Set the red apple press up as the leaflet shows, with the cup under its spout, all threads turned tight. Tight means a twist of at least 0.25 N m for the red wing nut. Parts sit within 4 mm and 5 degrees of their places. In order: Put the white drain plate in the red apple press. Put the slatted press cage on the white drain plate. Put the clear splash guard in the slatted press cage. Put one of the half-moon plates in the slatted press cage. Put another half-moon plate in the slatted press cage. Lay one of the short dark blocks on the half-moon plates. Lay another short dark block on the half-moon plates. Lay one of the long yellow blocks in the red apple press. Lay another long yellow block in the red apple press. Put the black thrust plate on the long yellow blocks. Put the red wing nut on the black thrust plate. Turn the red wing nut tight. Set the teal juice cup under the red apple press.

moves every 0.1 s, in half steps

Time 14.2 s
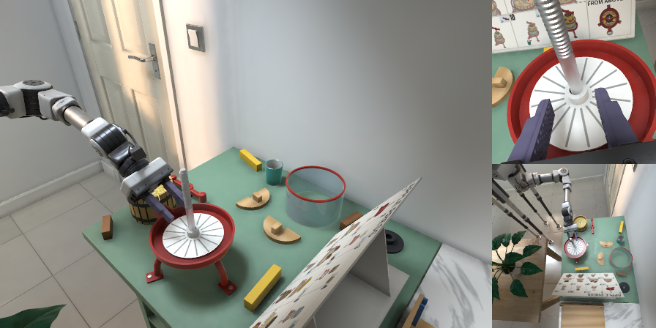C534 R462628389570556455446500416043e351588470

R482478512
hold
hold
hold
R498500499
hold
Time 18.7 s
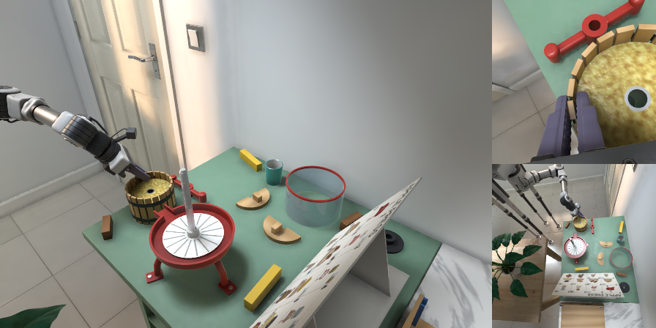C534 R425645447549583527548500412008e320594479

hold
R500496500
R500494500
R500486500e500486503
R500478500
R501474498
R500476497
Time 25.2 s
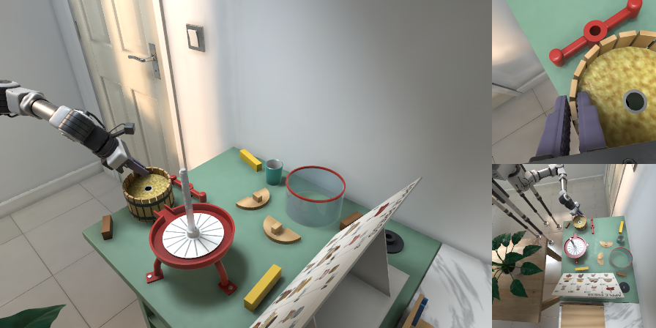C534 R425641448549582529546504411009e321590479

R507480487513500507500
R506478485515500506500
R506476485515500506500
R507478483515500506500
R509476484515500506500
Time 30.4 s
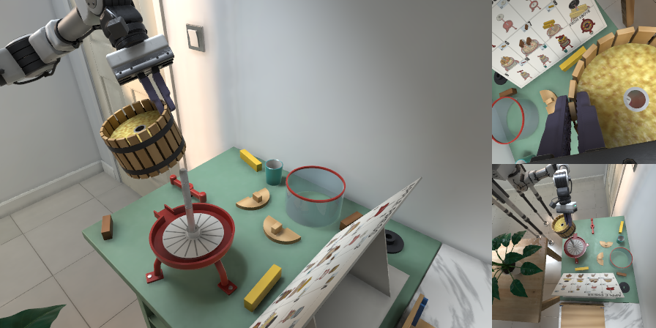C534 R467567393542582461414522453008e369555457

R557480479499498502500
R557492479
R553498481498500503500
R541508487498500503500
R526514491
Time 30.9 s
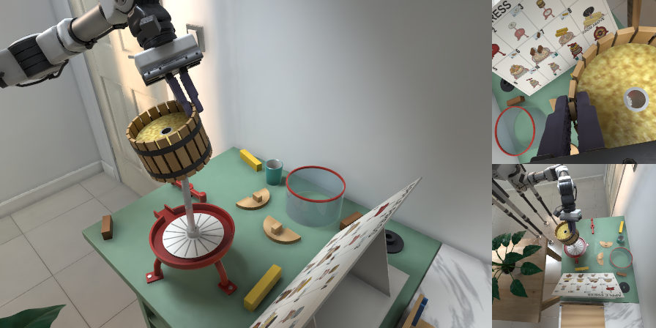C534 R480568389541582461414521452008e379552446

R512522497498500503500
R503524500497500505500
R500526500
R499524502498500506500
R499520502498500506500
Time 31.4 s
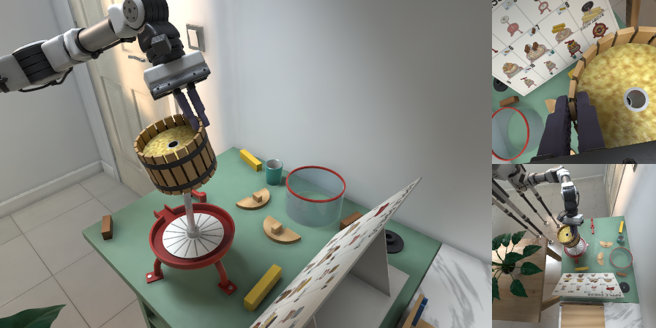C534 R481575389539583460414518452008e380556445

R499516502497500505500
R497514500497500505500
R499512502497500505500
R499510502497500505500
R499508502
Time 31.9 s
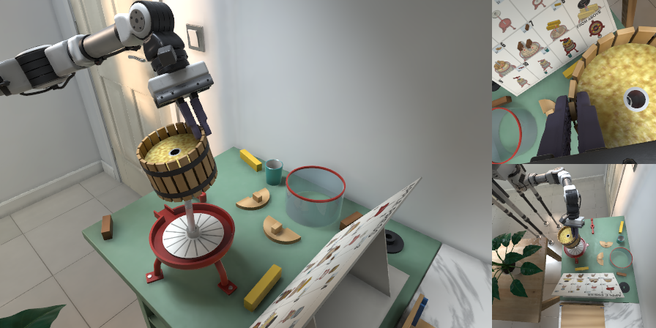C534 R481580389537583459414515452008e380558445

R497504500498500503500
R497500500
hold
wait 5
R496494499
hold
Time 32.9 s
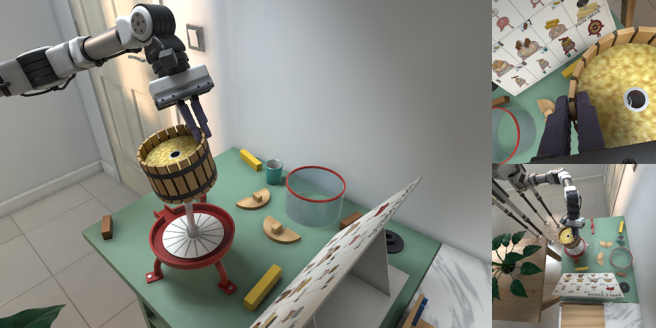C534 R481581389537583459414515452008e380559445

R497494500
hold
hold
R497496500497500505500
R499496502495500507500
R502500501496500509500
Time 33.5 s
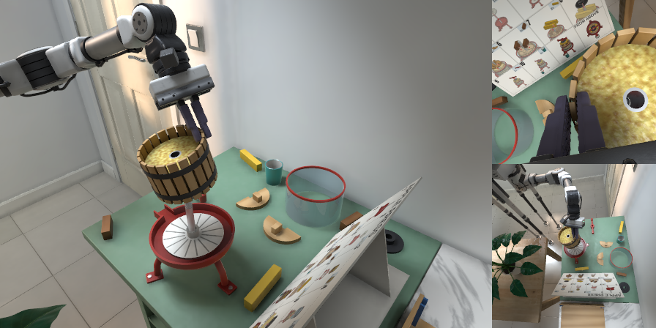C534 R481581389536583458413513452009e381559445

R503504502495500511500
R505506503492500511500
R505508503491500513500
R503512502492500514500
R503516502493500513500
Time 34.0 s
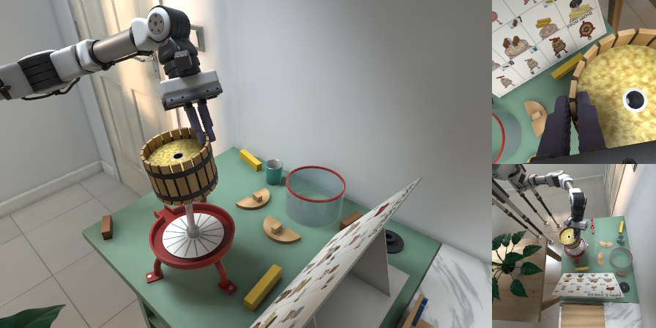C534 R483584389528584453413502451009e384560440

R502522504495500511500
R502526504493498510500
R502532504494498508500
R502540501495500507500
R499548502
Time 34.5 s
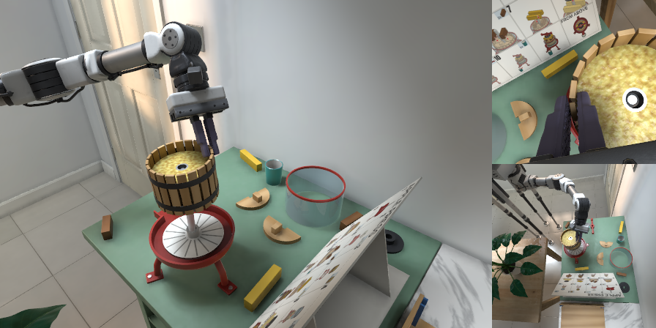C534 R484592390523584450413495451009e386565438

R499556502498500503500
R499562502498500503500
R497564500
R497564500
R499560502
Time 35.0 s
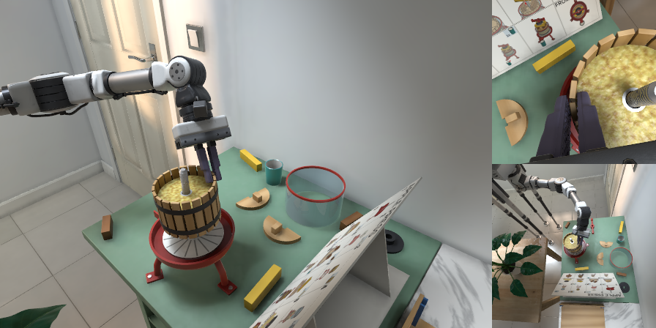C534 R484607390522584450413494451009e385574440

R499552502
R498542499
R497528500
R497518500
R499508502
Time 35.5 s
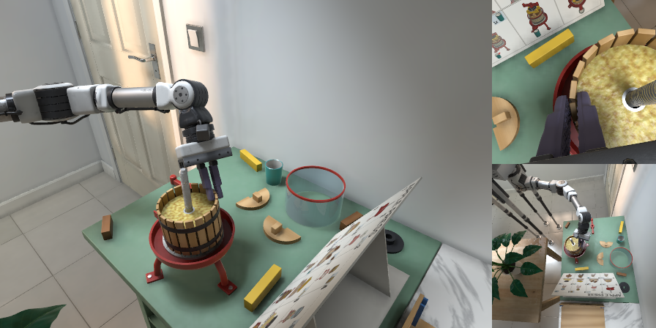C534 R483620390522584450413494451009e384579441

R500504500
R498500499
hold
hold
hold
R499496502499500502500
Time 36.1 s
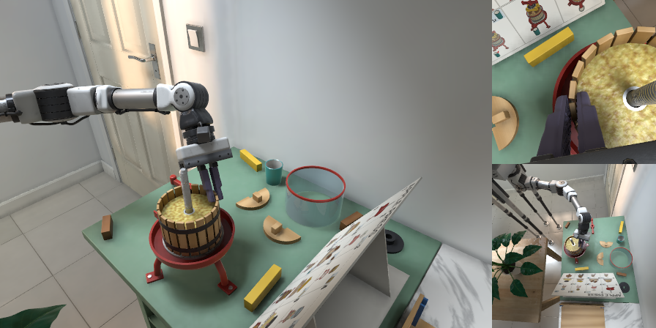C534 R483621390521584450413493451008e384579440

hold
hold
hold
R498498499498500499513
hold
hold
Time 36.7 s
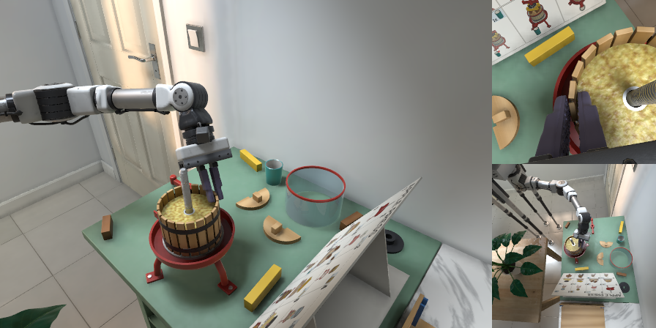C534 R483620390522584451413494451017e384579441

R500500500
R500500500
R500494500
R499482502
R498466503
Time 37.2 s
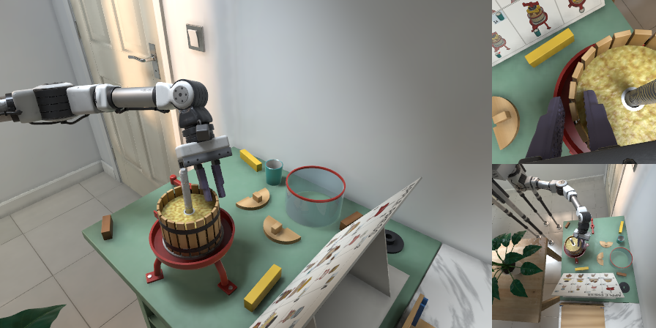C534 R483619390522584450413494451021e384579441

R493450513
R487438528
R480436549
R470442570
R460452587
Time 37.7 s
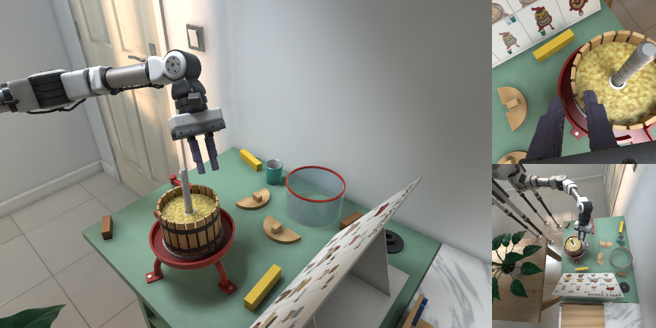C534 R479605399522584450413494451021e380572446

R455462601
R451468610
R451470613
R451470610
R455472601
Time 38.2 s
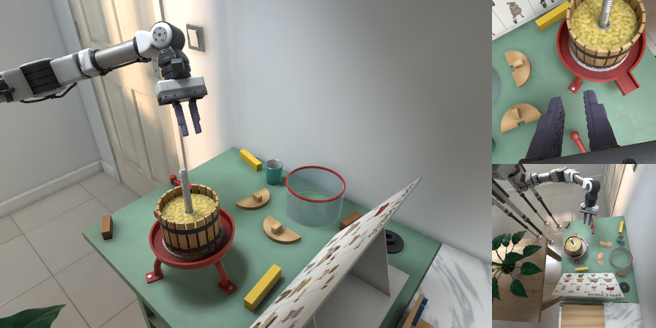C534 R467596426522584450413494451021e368569460

R463478586
R474484560
R484490536
R494496515
hold
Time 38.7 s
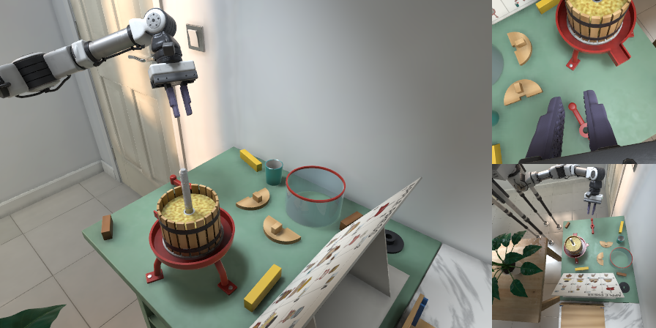C534 R461592440522584450413493451021e362568464

R500500500
hold
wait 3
R503502500
hold
hold
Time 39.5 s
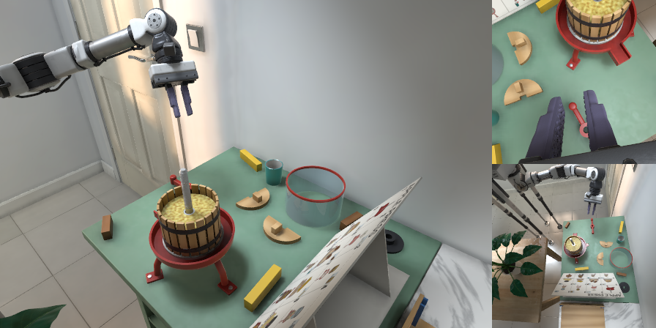C534 R461592440522584450413493451021e363568464

hold
B501500498
B505502491
B512505479
B520509465
B527512453
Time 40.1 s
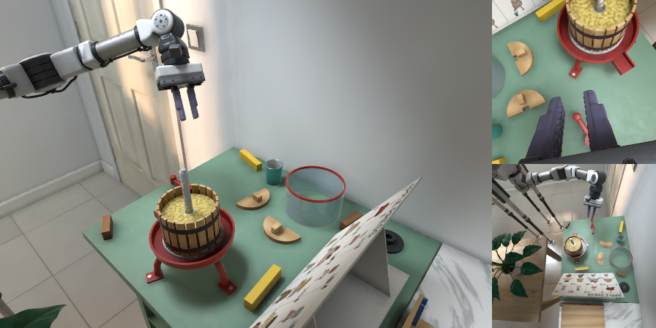C534 R468592432519584449411494456021e371568461

B533514442
B538515434
B542516427
B544517422
B545517420
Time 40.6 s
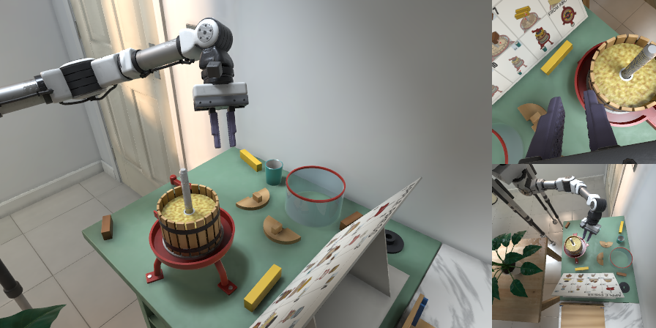C534 R490592400508584446403493475021e405568446

B545517421
B543517424
B540516428
B536514435
B531512445
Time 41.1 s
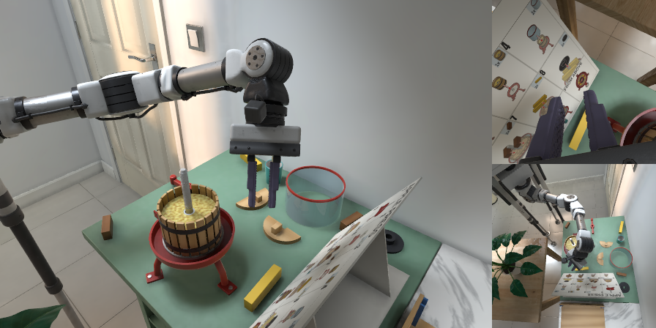C534 R508592352493584446400493502021e437567420

B525510456
B518508468
B511505481
hold
hold
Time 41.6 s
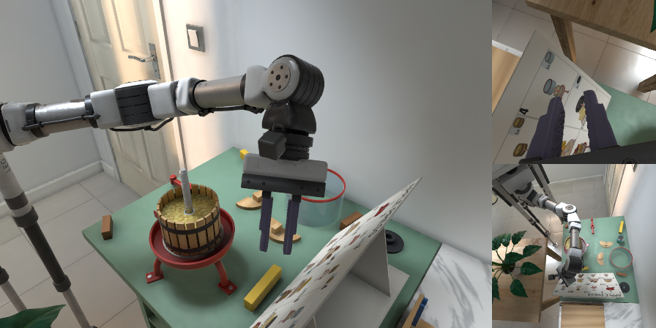C534 R512592328487584447401493514021e448567407

hold
hold
R500502500
hold
hold
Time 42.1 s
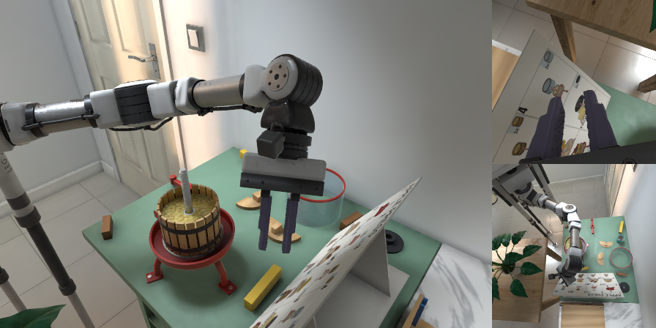C534 R511592329487584447401493514021e447568408

R503504512500494500500
R507510527498486499503
R515516555496472499500
R519522577494460498505
R524528598494450498500
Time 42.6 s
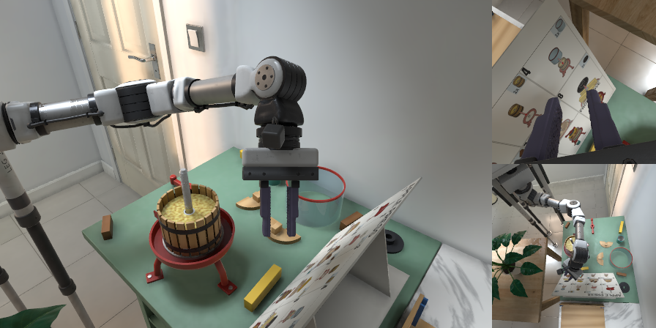C534 R514596341500582443400495492026e444571419

R527532607494446498500
R529532611492444497500
R529534611492444497504
R527532613493444495500
R529532614496446495500
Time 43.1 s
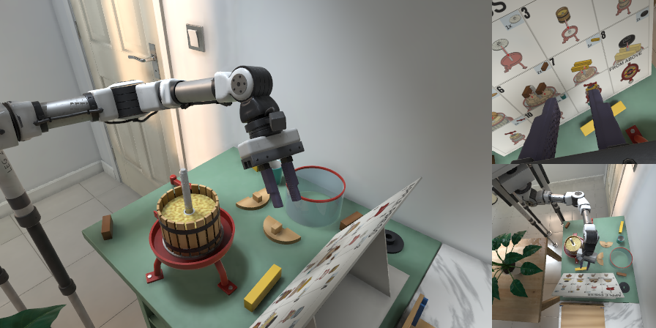C534 R521604369530579446416496446030e429579441

R528532616496446495500
R528534616496444495503
R527534617496444492500
R527532617497444493500
R526532619497444493500e456518530
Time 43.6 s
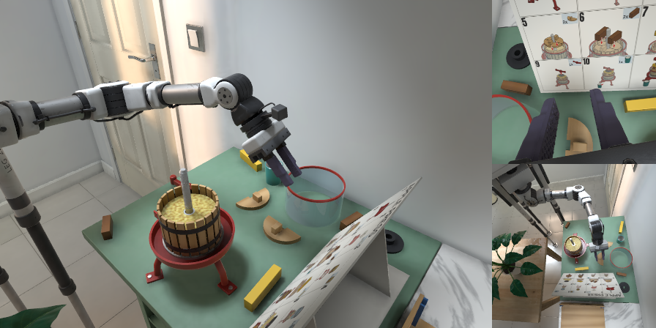C534 R527612396554575463446497416033e415584454

R524532618499444492504e460518525
R523534619499444492500e467522518
R524532621500444493500
R522532621500442493500
R522532621503444492504
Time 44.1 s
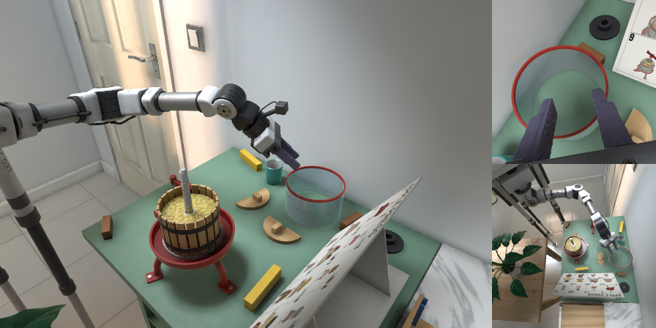C534 R533621429571571498498499400041e407588458

R517528613503448492500
R515526599502454494500
R512520573501464496500
R508514547501476498500
R504506522
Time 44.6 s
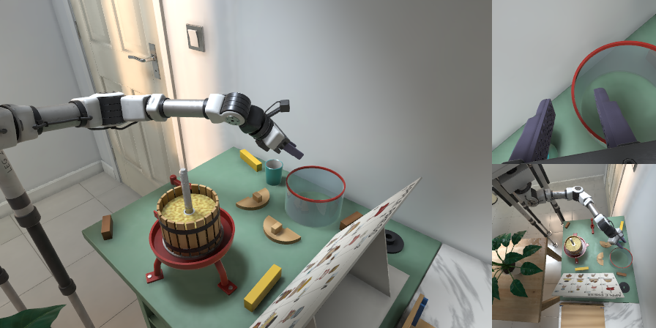C534 R536626449570568521529500404041e408592457

hold
hold
hold
R503506502501500498485
R509514504
R520530507500498500500
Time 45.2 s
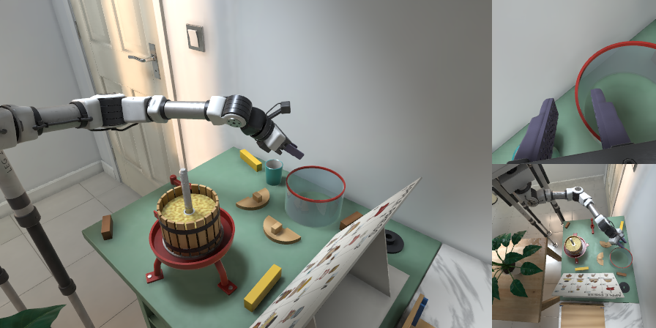C534 R537627449571567522529500404035e408593457

R526540509
R527548510
R525548510
R518544506
R509538504
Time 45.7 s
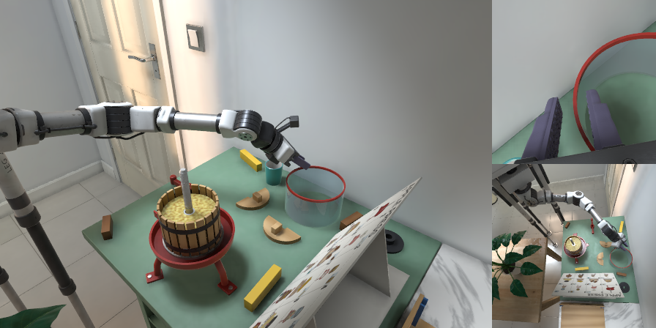C534 R543640452570568522530500405026e413597452

R503526502
R502516501
hold
hold
hold
R500500500502500501474
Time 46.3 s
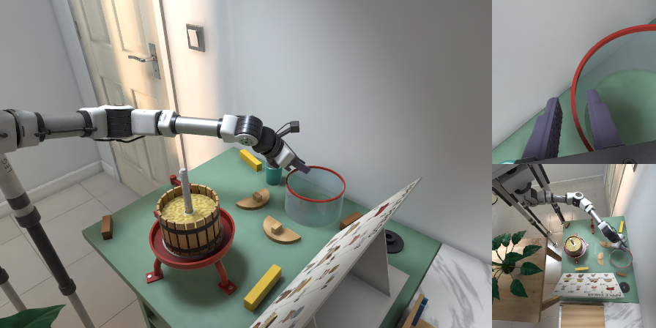C534 R544643452570567522530500405026e413598451

hold
R500500500500500500500
hold
hold
hold
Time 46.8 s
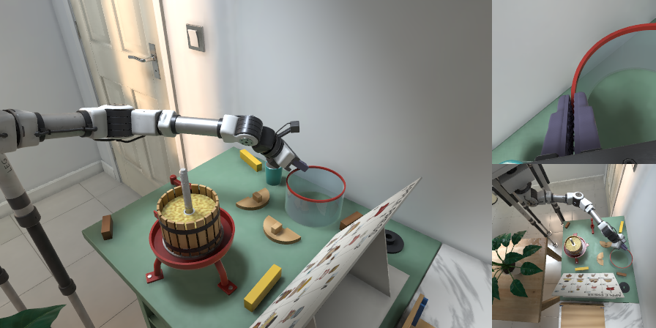C534 R544643452570568523530501405003e414598451

hold
hold
R500498500
R500494500
R500488500
R500482500
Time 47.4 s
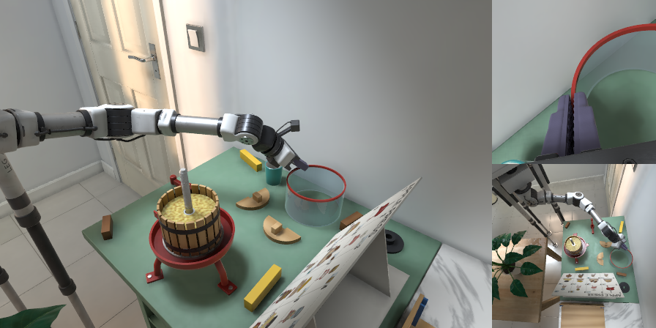C534 R544642452570568523530501405003e414598451

R500480500
R500480500
R500484500
R500490500
hold
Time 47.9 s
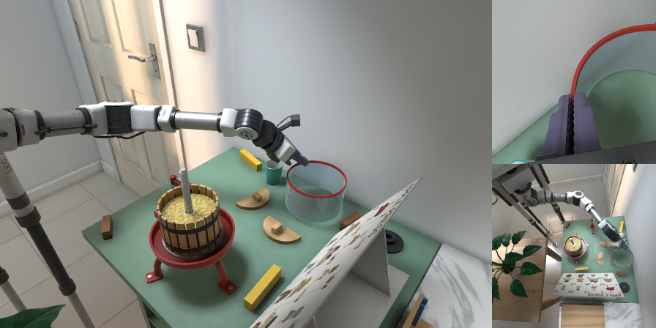C534 R544638452570568523530501405003e414596452

R498498499
hold
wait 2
R500492500
R498484499
R495468494498502499500
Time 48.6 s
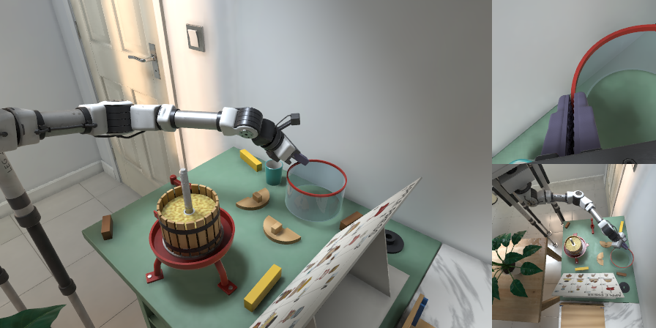C534 R543637452570568523530501405003e414595452

R488456486498504499500
R476436475498508499500
R466424466498510499500e475464529
R457414457498512499500e471460531
R452412451498514499500
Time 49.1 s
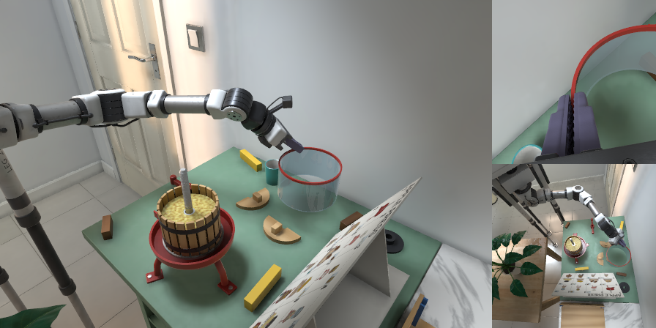C534 R537620445572567517523500403003e408589458

R450412450497514500500
R450410450499514502500
R450410450500514500500
R450410447498516499500
R450410450498516499500
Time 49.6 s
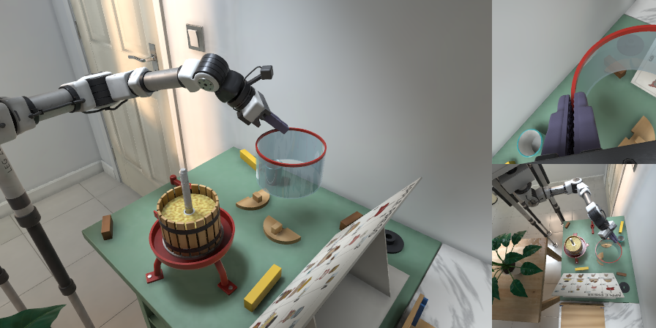C534 R526600434573567509512500401003e402579463

R450410450497514500500
R450410450497514500500
R448410448498514499500
R446416449498516499500
R439426451498514499500
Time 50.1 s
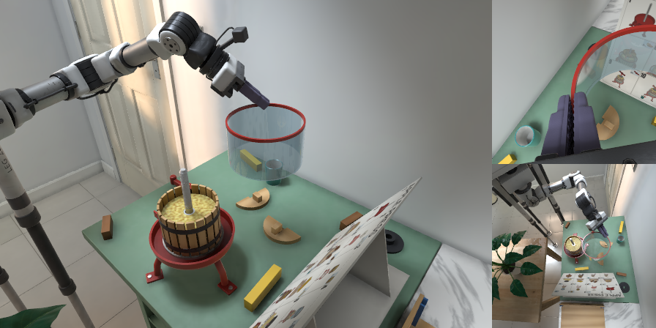C534 R512575420574567498498499400003e398569465

R428444453497514500500
R417464455499514502500
R404482459499516502500
R397494461498516499500
R401500464498514499500
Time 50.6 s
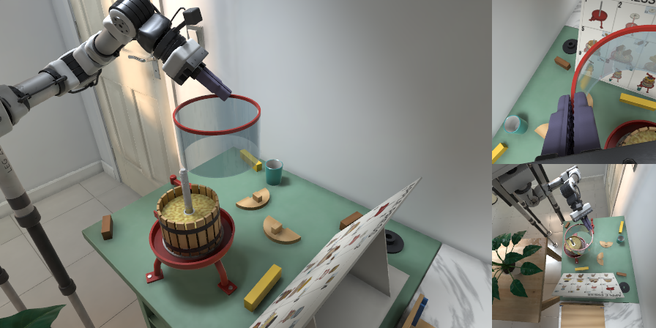C534 R493567410573567489486498401003e387567469

R412502469497512500500
R434500475499508502500
R457500484499506502500
R479500492
R494500498
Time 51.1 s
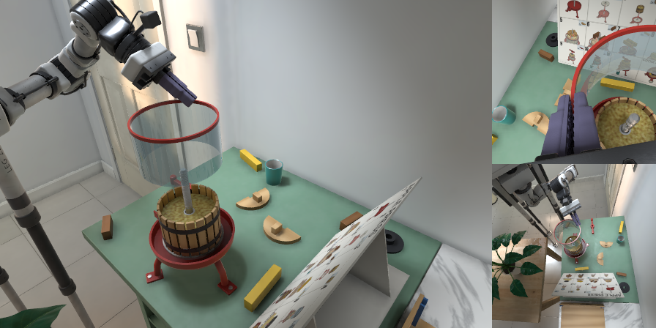C534 R475567403572567482478498402003e379570471

hold
hold
R501500498497500500500
R503502500
R503508500497500500500
R503514500497500500500
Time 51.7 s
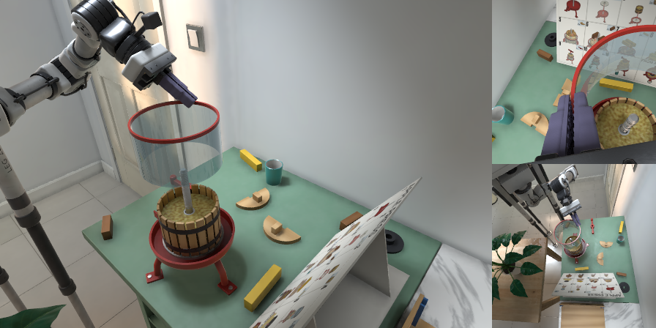C534 R476567403572567482478497402003e380570471

R500518500
R500524500497500500500
R500530500
R500540500
R499554502
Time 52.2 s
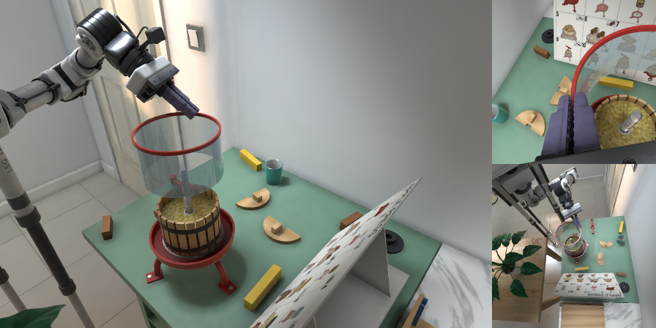C534 R476573403572567481478495403003e378576472

R500566500
R500574500
R500580500
R499582502
R498582499
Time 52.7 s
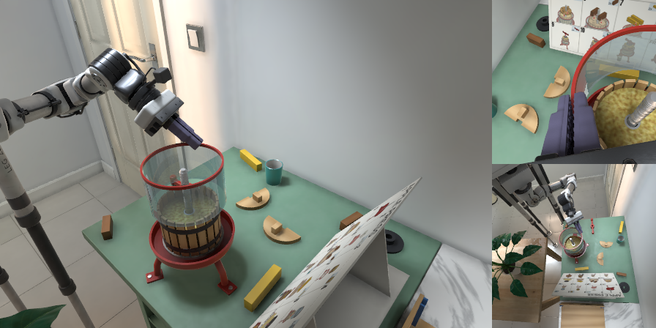C534 R476594403572567481478495403003e373589471

R497580500
R500580500
R499574502
R500564500e480532490
R499548502
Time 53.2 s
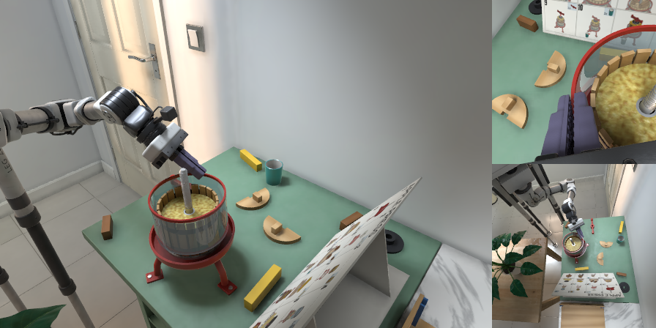C534 R476613402572567481478495403003e367602468

R498534499
R497520500
R500510500
R500504500
hold
hold
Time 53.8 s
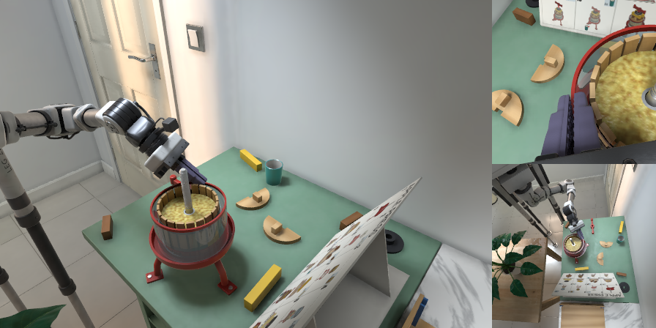C534 R475618402572567481478495403003e365604467

hold
R500500497
hold
R498502496
hold
R500504497500500500510
R501504498500500500506
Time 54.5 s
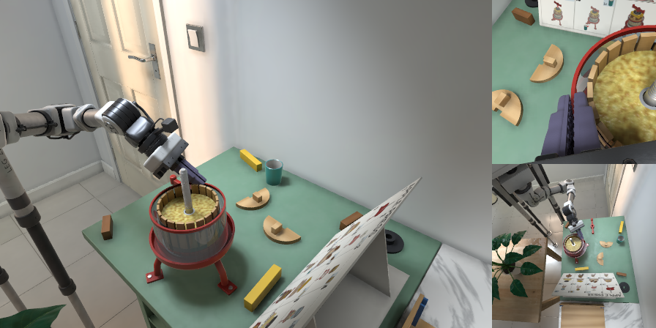C534 R475618402572567481478496403003e366604467

hold
hold
hold
hold
R501500498
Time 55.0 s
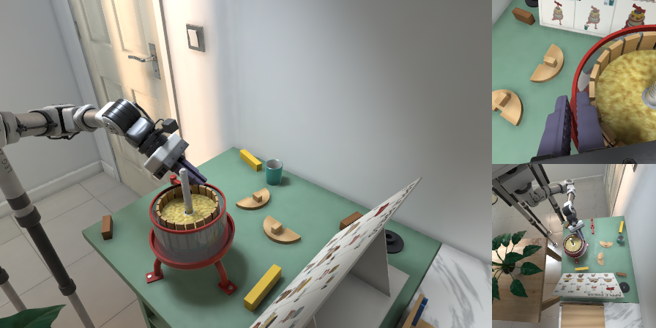C534 R475618402572567481478496403008e366604467

R500494500
R498484499
R493466500
R486450502
R477440505
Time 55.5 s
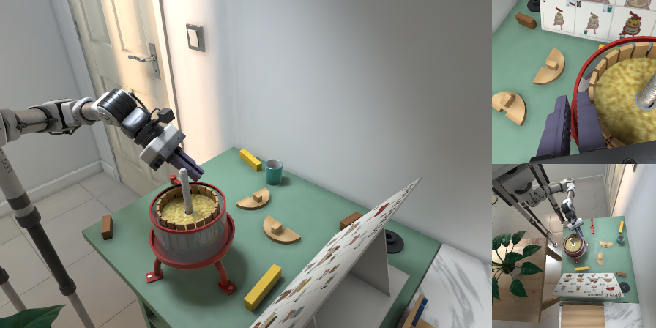C534 R474612402572567481478496403009e366601468

R473440507
R475454507
R482470504
R489486502
R496494502
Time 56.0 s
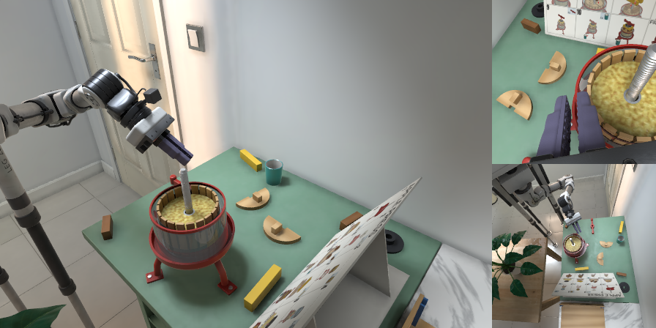C534 R469602404572567481478495403009e364595470

hold
hold
hold
R507504505500492500500
R513508512502482501504
R525516523502466501500
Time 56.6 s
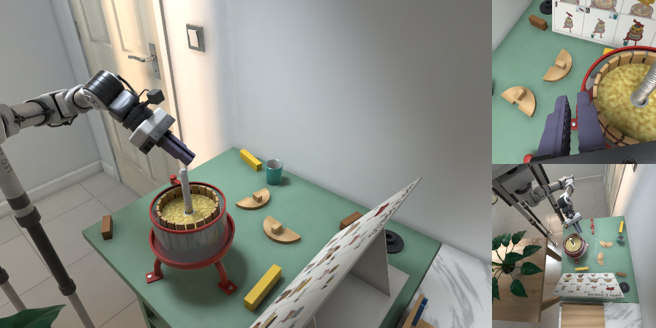C534 R470603405573567487486496401009e365595470

R535524530502452501508
R542530537500440503500
R546532543500434503504
R546532545500432503500
R543534543500430503505e598478476
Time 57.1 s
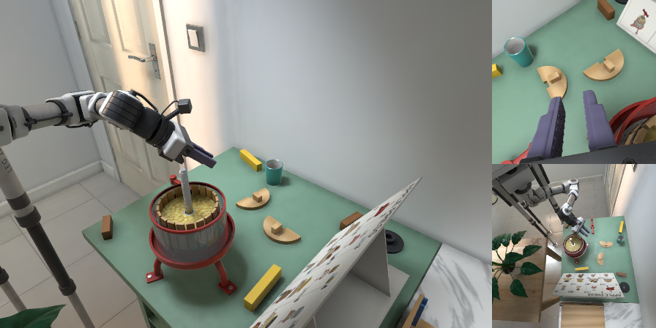C534 R481611416567570526539497408025e384594467

R543534540500430503500e598442479
R543532540500430503504e598416476
R540532541500432503500e593412470
R539532538500432503504e590422461
R537534534499432502500
